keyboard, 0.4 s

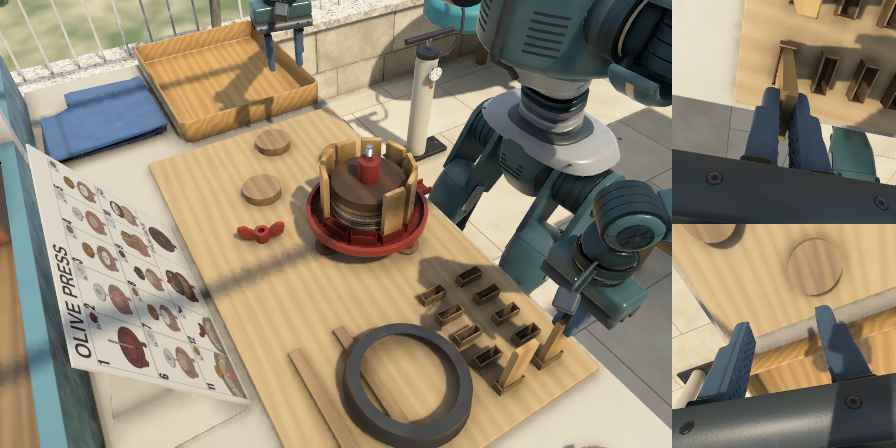R -109 472 929, 0 100 0, -94 0 -35, 47. L 314 580 371, 1 100 -1, -49 1 87, 9. Base. Camera 694, -1 71 70, 100 1 0

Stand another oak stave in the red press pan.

L> a27 r50 w16 e7 x9
